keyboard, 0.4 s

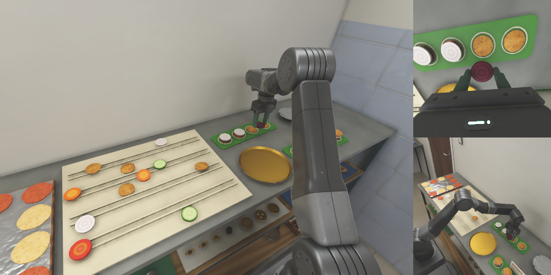R 273 525 827, 0 100 -1, 87 1 49, 52. Base. Camera 601, 2 60 80, 100 -3 0

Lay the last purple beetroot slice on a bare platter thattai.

> d40 f15 w68 x1
